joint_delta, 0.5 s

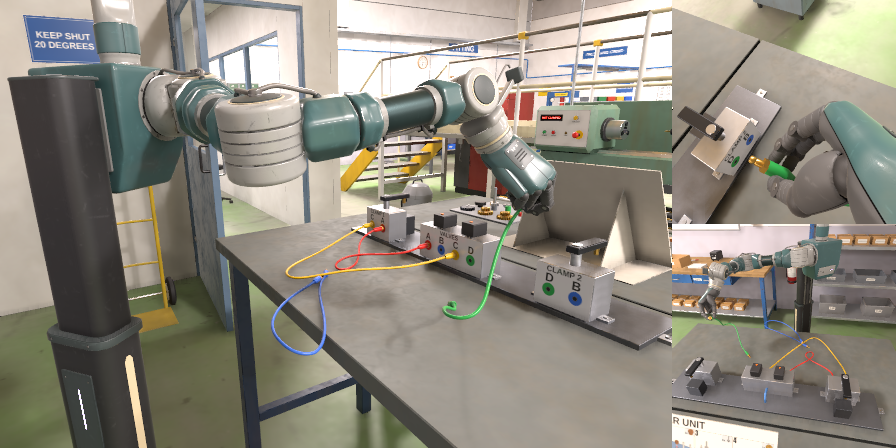R joints 100 136 -90 99 -112 64 -83, 167 -732 256, 66 -2 -75, -39 -86 -32, 8, tips 14 35 124, 23 57 125, 6 58 125, -10 43 56, -22 42 50. Torso joints 807. Base. Camera -623 -678 415, 91 33 -26, 34 -94 -2

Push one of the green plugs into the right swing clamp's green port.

R498482473337474438391492t504525490i498487495m500489494r500500500l500500500 T502 B500500500
